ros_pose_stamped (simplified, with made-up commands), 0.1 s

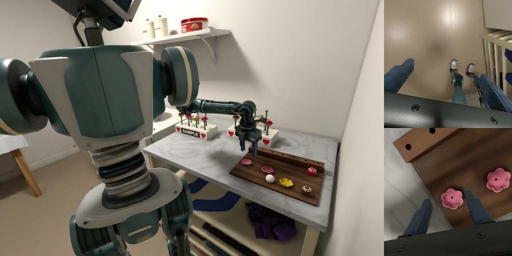R 70 -524 75, 3 -12 -99, -98 -21 0, 56. L 473 317 269, 0 0 -100, 0 -100 0, 110. Base. Camera -513 -33 508, 87 -32 -38, -38 -92 -8
right_pose: {position: {x: 0.0698, y: -0.5237, z: 0.0747}, orientation: {x: 0.776, y: -0.628, z: 0.047, w: 0.036}}
right_gripper: {position: 0.0555}
left_pose: {position: {x: 0.4733, y: 0.3173, z: 0.2693}, orientation: {x: 1.000, y: 0.000, z: 0.000, w: 0.000}}
left_gripper: {position: 0.1100}
base: {forward: 0.0000, left: 0.0000, turn_left: 0.000}

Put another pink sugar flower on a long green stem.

right_pose: {position: {x: 0.0628, y: -0.5104, z: 0.0677}, orientation: {x: 0.770, y: -0.635, z: 0.047, w: 0.037}}
left_pose: {position: {x: 0.4733, y: 0.3171, z: 0.2690}, orientation: {x: 1.000, y: 0.000, z: 0.000, w: 0.000}}
base: {forward: 0.0000, left: -0.0001, turn_left: 0.000}
